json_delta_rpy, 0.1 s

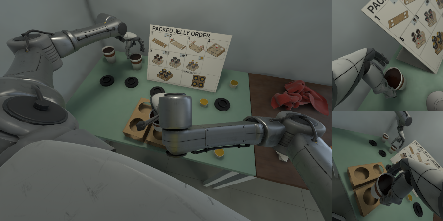R 354 195 180, 1 1 -100, 71 70 1, 68, tips 12 8 134, 26 92 136, 7 92 136, -11 46 61. L 707 563 111, 0 0 -100, -96 27 0, 88, tips 10 1 134, 26 -103 136, 7 -103 135, -11 -43 71. Base. Head 28 57. Camera 117 37 666, 48 26 -84, 47 -88 0

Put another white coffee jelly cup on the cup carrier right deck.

{"right": {"position": {"x": -1.2, "y": 0.3, "z": -9.5}, "grip": 0.52}}
